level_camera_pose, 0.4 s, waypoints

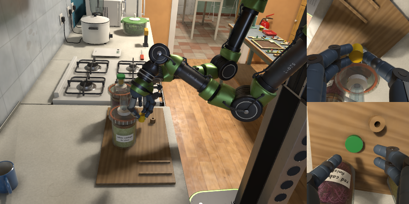R -12 691 1059, -7 100 -2, 38 1 -92, 52, tips 0 -35 145, 12 34 147, -12 34 147. L -14 549 799, 2 100 0, -80 2 -60, 15, tips 0 16 145, 12 -17 146, -12 -16 146. Base. Camera 774, 3 53 85, 100 -6 0
R497673515493600498538501408052t500500500i500500500m500500500 L497637450502600500420502440015t500500500i500500500m500500500 B500500500

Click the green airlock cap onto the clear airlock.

R496676517495600498539500408052t500501501 L482622466500600500419500441000t500494498i500506498m500506498
